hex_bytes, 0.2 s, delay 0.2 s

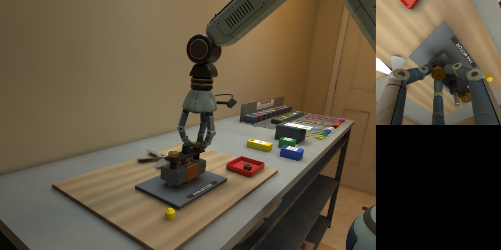R 42 227 738, 0 100 0, -34 0 -94, 25, tips 0 -20 147, 18 11 146, -19 10 147. Base. Camera 353, 2 24 97, 100 -7 0

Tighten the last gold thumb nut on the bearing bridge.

8018017CD800800800CA8800800800800800800800800800800800800
